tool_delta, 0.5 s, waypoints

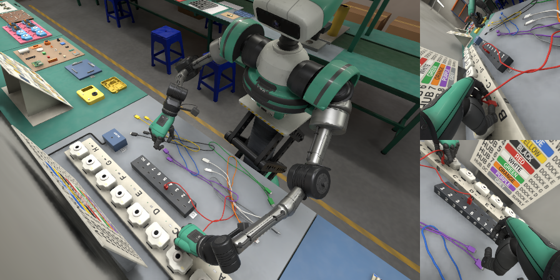R -140 702 594, 1 100 1, -59 1 -80, 11, tips 17 28 107, 18 65 108, 6 43 74, -10 40 66, -22 39 60. L -21 749 225, -16 98 -8, 67 5 -74, 2, tips 19 -34 108, 18 -56 109, 7 -45 63, -10 -43 56, -22 -42 51. Base. Camera 796, 4 74 67, 100 -6 0

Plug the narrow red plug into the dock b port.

R500500500500500500501t500500500i500501500m500500500r500500500l501500499 L502501509504497506499t502476484i505521484m500500500r500500500l500500500 B500500500
